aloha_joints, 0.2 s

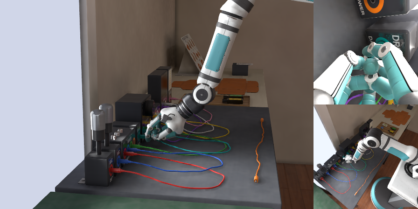R joints -12 68 93 18 -30 64, 741 110 32, 74 0 -67, 21 -95 23, 13, tips 0 15 123, 7 -6 144, 2 9 144, 16 -11 102, 22 8 79. Torso joints 812. Base. Camera 407 1730 519, 18 -96 -21, -98 -19 0
[-0.215, 1.194, 1.625, 0.319, -0.519, 1.118, 0.08, 0.000, 0.015, 0.123, 0.007, -0.006, 0.144, 0.002, 0.009, 0.144, 0.016, -0.011, 0.102, 0.022, 0.008, 0.079, 0.812, 0.000, 0.000, 0.000]

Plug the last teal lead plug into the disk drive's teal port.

[-0.212, 1.198, 1.604, 0.322, -0.515, 1.114, 0.22, 0.000, 0.028, 0.100, 0.025, 0.001, 0.151, 0.023, 0.018, 0.151, 0.013, -0.017, 0.094, 0.020, 0.007, 0.094, 0.813, 0.000, 0.000, -0.001]
